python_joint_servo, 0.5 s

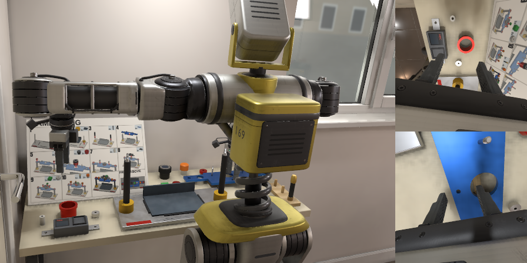R joints 81 31 -120 77 -90 55 -42, 479 -201 47, 0 0 -100, 100 0 0, 55. L joints 96 88 -110 103 -93 76 -88, 355 462 191, 0 0 -100, 97 -25 0, 62. Torso joints 479. Base. Camera -772 477 668, 88 -36 -30, -35 -93 8
right.servo_j([1.419, 0.545, -2.099, 1.349, -1.571, 0.958, -0.732])
right.gripper.move(0.055)
left.servo_j([1.670, 1.533, -1.915, 1.805, -1.627, 1.331, -1.545])
left.gripper.move(0.062)
torso.move(0.479)
base.move(0.000, 0.000, 0.000)

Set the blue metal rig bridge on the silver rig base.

right.servo_j([1.362, 0.515, -2.100, 1.284, -1.580, 0.921, -0.749])
